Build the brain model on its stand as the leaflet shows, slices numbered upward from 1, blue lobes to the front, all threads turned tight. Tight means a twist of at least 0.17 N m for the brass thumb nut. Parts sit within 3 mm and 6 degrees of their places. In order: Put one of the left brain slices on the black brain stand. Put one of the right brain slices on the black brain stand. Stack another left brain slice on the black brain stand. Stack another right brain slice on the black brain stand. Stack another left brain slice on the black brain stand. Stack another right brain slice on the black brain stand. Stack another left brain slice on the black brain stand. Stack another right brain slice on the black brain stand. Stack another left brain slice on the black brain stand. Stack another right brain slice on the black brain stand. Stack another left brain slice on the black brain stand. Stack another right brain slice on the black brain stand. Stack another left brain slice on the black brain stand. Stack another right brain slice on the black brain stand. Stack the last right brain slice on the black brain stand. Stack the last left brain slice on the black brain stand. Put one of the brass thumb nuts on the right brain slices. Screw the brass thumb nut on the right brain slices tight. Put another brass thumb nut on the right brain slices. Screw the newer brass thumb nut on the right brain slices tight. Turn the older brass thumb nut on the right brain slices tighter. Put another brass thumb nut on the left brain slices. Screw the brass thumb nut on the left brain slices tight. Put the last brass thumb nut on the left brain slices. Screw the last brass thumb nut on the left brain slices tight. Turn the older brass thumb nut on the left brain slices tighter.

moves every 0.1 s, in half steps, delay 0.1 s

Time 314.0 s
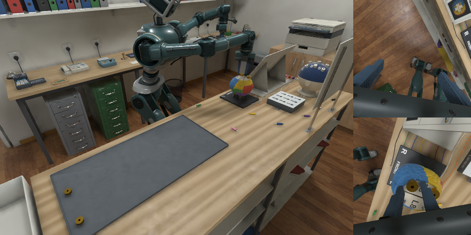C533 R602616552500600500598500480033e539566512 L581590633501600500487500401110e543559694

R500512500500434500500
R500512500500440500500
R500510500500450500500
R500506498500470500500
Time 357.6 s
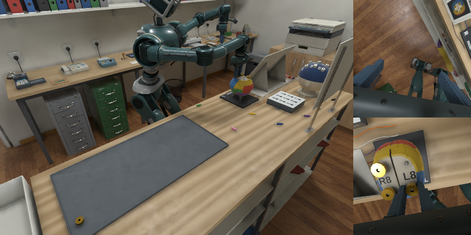C533 R593619544501600499416500446024e534572497 L581590632500600500487500401110e544559694

R496502502502616502500
R496502502500616500500
R496502502500608500500
R496502502500566500500
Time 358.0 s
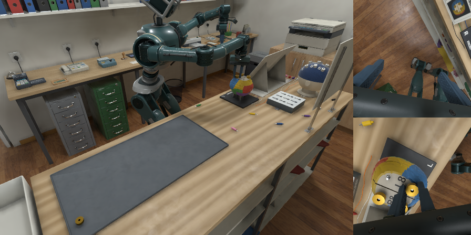C533 R593619544500600500405500533024e534572497 L581590632501600500487500401110e544559694

R496502502500522500500
hold
hold
R500500500500500500500
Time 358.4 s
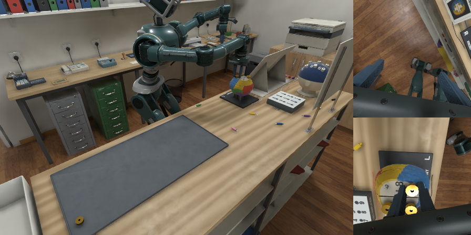C533 R593619544500600500420500559024e534573497 L581590632501600500487500401110e544559694

hold
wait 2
R498500502500454500510
R496500502500406502506
R498500500500392502500
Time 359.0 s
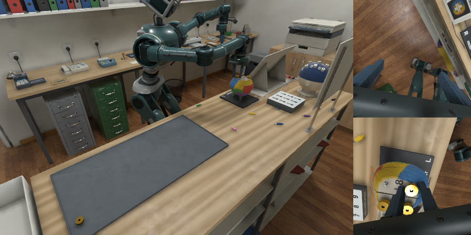C533 R592619544500600500408500538034e534573498 L581590632501600500487500401110e544559694

R500502500500392500500
R502500500500392500500
R500500500500392500500
R500500500500392500500
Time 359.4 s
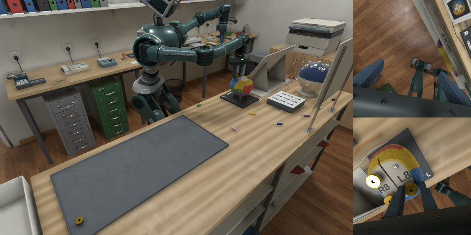C533 R592619544500600499409499458030e534572498 L581590632501600500487500401110e544559694

R500500500500392500500
R500500500500394500500
R500500500500392500500
R500500498500392500500
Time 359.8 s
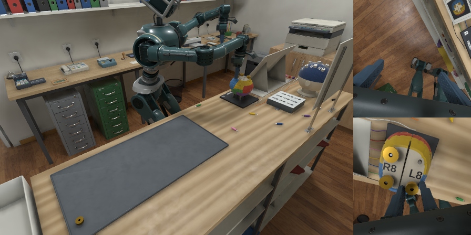C533 R592620544500600499470500405030e534572497 L581590632501600500487500401110e544559694

R500500498500392500500
R500500500500392500500
R500500500500392500500
R500500500500392500500
